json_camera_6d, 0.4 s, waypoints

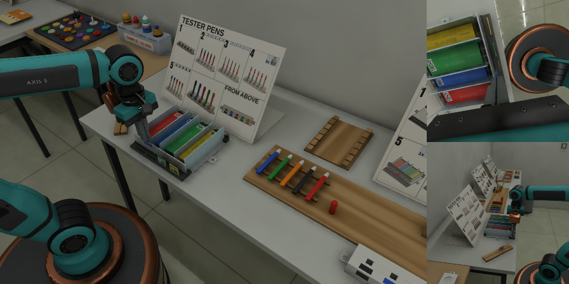R -197 -20 976, 11 76 65, -65 55 -53, 1. Base. Camera 734, -5 -73 -68
{"arm": {"position": [-0.197, -0.020, 0.976], "rotation": [0.751, 0.361, -0.554, -0.651, 0.547, -0.526], "gripper": 0.001}, "base": [0.000, 0.000, 0.000]}

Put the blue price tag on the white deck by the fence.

{"arm": {"position": [-0.189, 0.015, 0.992], "rotation": [0.754, 0.347, -0.558, -0.646, 0.546, -0.533], "gripper": 0.000}, "base": [0.000, 0.001, 0.000]}
